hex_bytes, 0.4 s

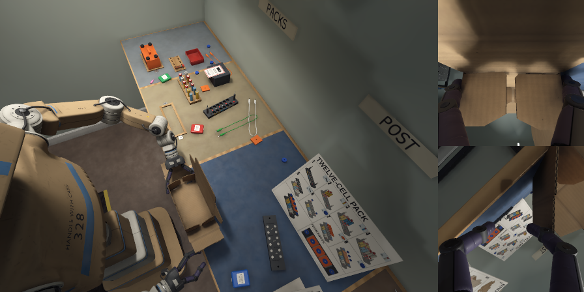R -44 968 46, 75 28 61, -27 -71 65, 46, tips 0 -32 146, 0 31 146. L -142 1001 363, 32 61 -72, 90 5 44, 126, tips 0 78 144, 0 -78 145. Base. Camera 1869, 3 86 50, 100 -3 0

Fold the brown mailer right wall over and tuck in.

7FA86981A80B81381AA1E80080080080080080080080080080080080002B8008227F38007DF7F5800800800
